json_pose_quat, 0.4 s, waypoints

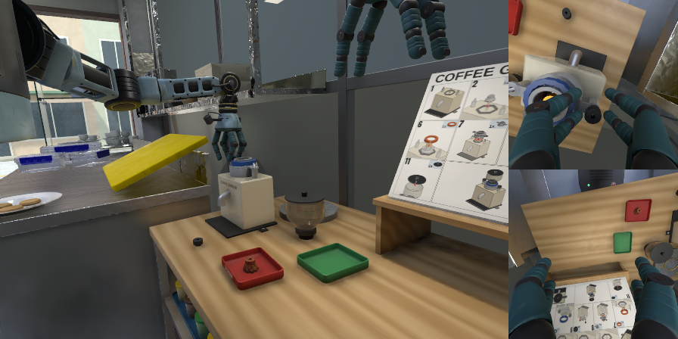R 564 -78 389, 0 0 -100, 0 100 0, 112, tips 19 -66 131, 19 66 131, -19 66 131, -19 -66 131. L 502 490 206, -7 -3 -100, -43 90 0, 31, tips 19 23 131, 19 -24 131, -19 -23 131, -19 23 131. Base. Camera 256 -387 324, 35 92 -18, 93 -36 -6
{"right": {"position": [0.564, -0.078, 0.389], "rotation": [0.001, 0.000, -1.000, 0.001], "gripper": 0.112, "thumb": [0.019, -0.066, 0.131], "index": [0.019, 0.066, 0.131], "middle": [-0.019, 0.066, 0.131], "ring": [-0.019, -0.066, 0.131]}, "left": {"position": [0.502, 0.490, 0.206], "rotation": [0.040, 0.218, -0.975, 0.008], "gripper": 0.031, "thumb": [0.019, 0.023, 0.131], "index": [0.019, -0.024, 0.131], "middle": [-0.019, -0.023, 0.131], "ring": [-0.019, 0.023, 0.131]}, "base": [0.000, 0.000, 0.000]}

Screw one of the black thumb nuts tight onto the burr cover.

{"left": {"position": [0.502, 0.491, 0.206], "rotation": [0.041, 0.201, -0.979, 0.008], "gripper": 0.021, "thumb": [0.019, 0.018, 0.131], "index": [0.019, -0.019, 0.131], "middle": [-0.019, -0.018, 0.131], "ring": [-0.019, 0.018, 0.131]}}
